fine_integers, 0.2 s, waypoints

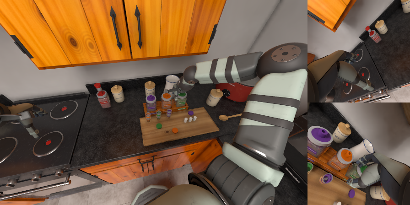R 511 -368 202, 0 0 -100, 90 -44 0, 49, tips 13 9 104, 20 73 106, 5 70 105, -8 34 56. L 472 231 351, 0 0 -100, -100 0 0, 81, tips 13 10 103, 18 -89 104, 3 -89 105, -11 -90 102. Base. Camera 126 -35 669, 62 -29 -73, -43 -90 0
51077,-36818,20177,26597,16670,-8,4941,1280,927,10449,1969,7298,10559,513,6957,10523,-792,3388,5550,47154,23070,35056,22210,-22210,-33,8060,1260,1029,10332,1775,-8899,10427,337,-8948,10526,-1056,-9013,10209,0,0,0

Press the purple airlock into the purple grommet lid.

50264,-35181,19211,25534,18327,53,4721,1289,1469,10398,2020,7095,10558,513,6701,10474,-813,3390,5582,47146,23061,35059,22218,-22215,-21,8060,1259,1028,10332,1776,-8899,10427,337,-8948,10526,-1057,-9013,10209,-13,5,0
